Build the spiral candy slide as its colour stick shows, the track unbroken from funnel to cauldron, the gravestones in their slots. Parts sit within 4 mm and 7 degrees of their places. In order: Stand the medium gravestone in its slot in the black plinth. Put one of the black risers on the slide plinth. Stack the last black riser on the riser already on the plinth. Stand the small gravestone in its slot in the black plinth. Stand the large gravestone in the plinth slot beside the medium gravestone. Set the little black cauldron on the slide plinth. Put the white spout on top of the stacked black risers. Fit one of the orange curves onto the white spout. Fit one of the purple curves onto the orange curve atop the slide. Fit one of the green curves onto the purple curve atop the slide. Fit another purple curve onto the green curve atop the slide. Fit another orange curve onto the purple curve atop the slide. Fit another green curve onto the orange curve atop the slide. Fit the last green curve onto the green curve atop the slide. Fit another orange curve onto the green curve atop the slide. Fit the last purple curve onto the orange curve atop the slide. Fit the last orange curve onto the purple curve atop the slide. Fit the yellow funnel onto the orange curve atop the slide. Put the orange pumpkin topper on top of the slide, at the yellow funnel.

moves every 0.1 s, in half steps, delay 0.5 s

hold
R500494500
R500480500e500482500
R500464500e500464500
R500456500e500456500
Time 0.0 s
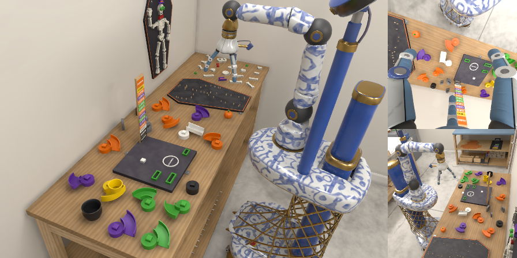C536 R540646564499600501440500420142t500418647i571541647m429541647e615591532

R500456500e500458500
R500466500e500460500
R500482500e500474500
hold
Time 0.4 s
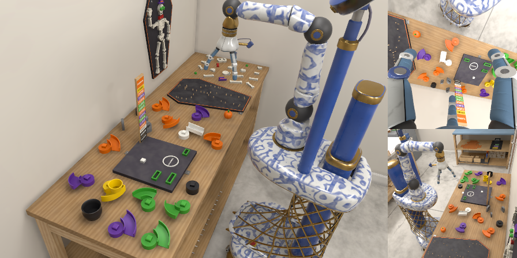C536 R540641564499600501440500420142t500418647i571541647m429541647e615587532

hold
hold
hold
B501500502
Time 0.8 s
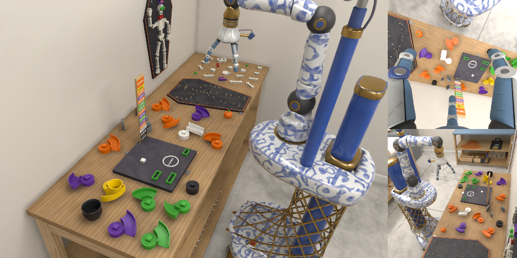C536 R540634564499600500440500420142t500418647i571541647m429541647e615579532

B507499509
B517499521
B527499533
B533499541
B536499545
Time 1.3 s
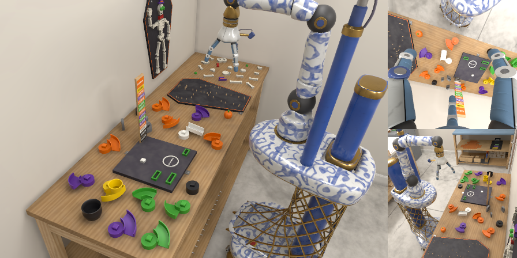C536 R540634564499600500440500420142t500418647i571541647m429541647e615579532

B537499546
B534498542
B527498534
B518499523
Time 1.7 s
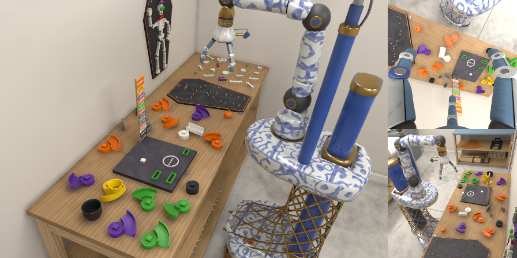C536 R530634562499600500446500416142t500418647i571541647m429541647e606579537

B508500510
hold
hold
hold
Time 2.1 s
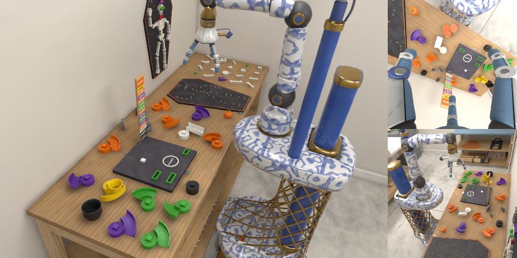C536 R514634558499600500458500409142t500418647i571541647m429541647e593579543

hold
hold
hold
R498506511500502500500t500505500i496498500m504498500
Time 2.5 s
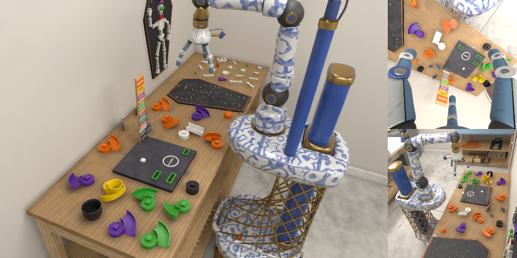C536 R511634557499600500460500408142t500418647i571541647m429541647e591579544

R492514526498504502500t500510500i491495500m509495500
R485526550499508504500t500511500i490494500m510494500
R478540569499514506500t500510500i491495500m509495500
R466556581497518509500t500507500i491495500m509495500
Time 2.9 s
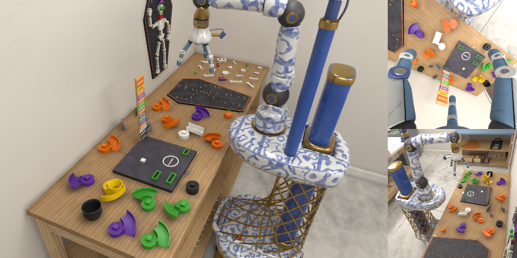C536 R511634557499600500460500408142t500418647i571541647m429541647e592579544

R455564589496522511500t500505500i491495500m509495500
R449570587496524511500t500505500i491495500m509495500
R444574581496524511500t500506500i497498500m503498500
R436576573496524511500t500507500i497498500m503498500
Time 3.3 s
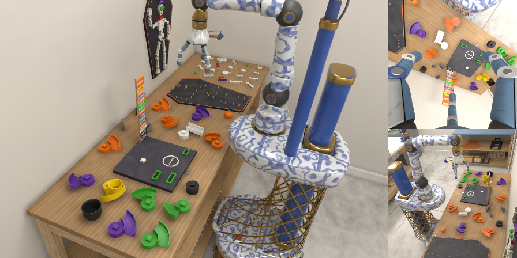C536 R508640567497600499455498411122t500431647i560535647m440535647e589579547

R431578565494526513500t500499500i497498500m503498500
R425580556494526513500t500508500i483490498m517490498
R421582547494526511500t500501500i499499500m501499500
R413584536492526512500t500504500i499499500m501499500
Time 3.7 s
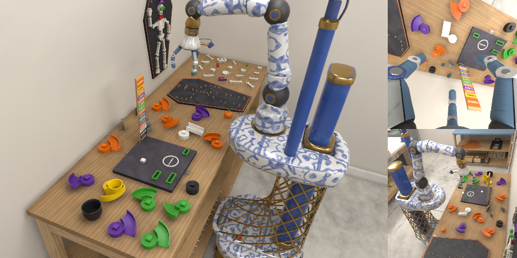C536 R498653584490599497442492419104t500437647i551529647m449529647e581581554

R409582527492526514500i507504500m493504500
R409580514492524514500
R407582503492524512500
R403580493492524512500
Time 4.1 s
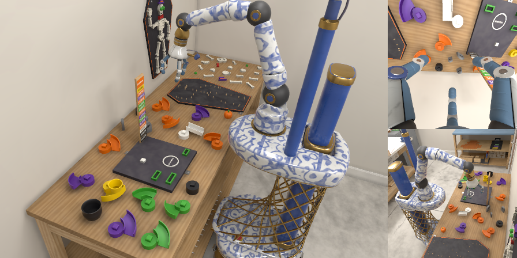C536 R480673599481598494427482434084t500444647i541523646m459524646e563589569

R402578485490524512500
R404576475490522510500
R405574469490520510500
R410566462492520510500
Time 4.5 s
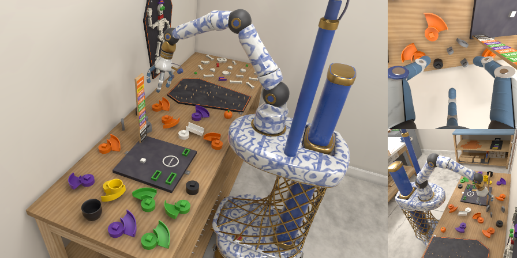C536 R460692603472596492418472450093t500445647i547527646m453527646e547601578

R423558459494516509500
R443544468495510507500
R465530478497506505500
R483518487
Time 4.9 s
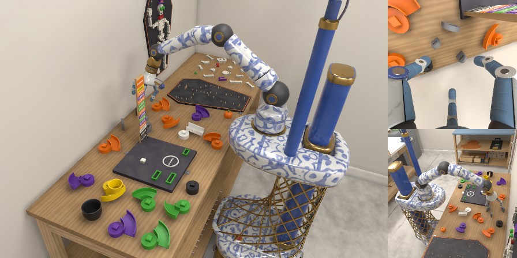C536 R439709598465593489413463466094t500445647i548527646m452527646e532619579

R495512495
hold
hold
hold
